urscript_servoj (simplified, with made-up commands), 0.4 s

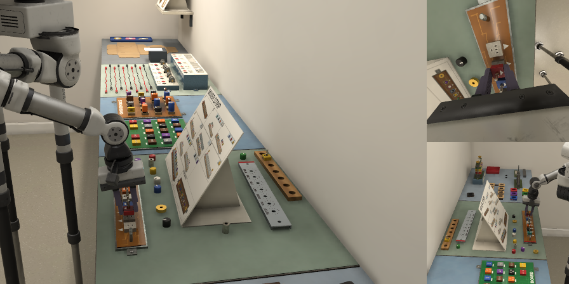R joints 95 104 -112 135 -96 57 99, 541 -161 49, 11 7 -99, -85 -51 -13, 27. Torso joints 671. Base. Camera 1043 -1067 670, -27 88 -39, 95 31 4
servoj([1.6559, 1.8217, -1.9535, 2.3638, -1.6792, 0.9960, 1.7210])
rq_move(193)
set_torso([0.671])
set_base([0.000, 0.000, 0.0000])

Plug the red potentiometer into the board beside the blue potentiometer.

servoj([1.6458, 1.8064, -1.9757, 2.3565, -1.7050, 0.9914, 1.7311])
rq_move(255)
